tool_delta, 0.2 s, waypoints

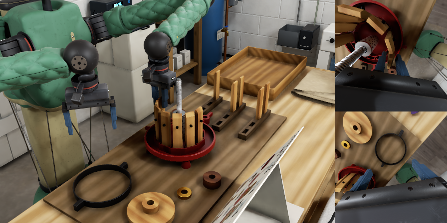R -230 533 874, 0 100 0, -98 0 -19, 110. L -45 594 1121, 0 100 0, -81 0 58, 26. Camera 1629, -2 49 87, 100 3 0

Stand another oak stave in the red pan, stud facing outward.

R500500500 L500499500500500500505
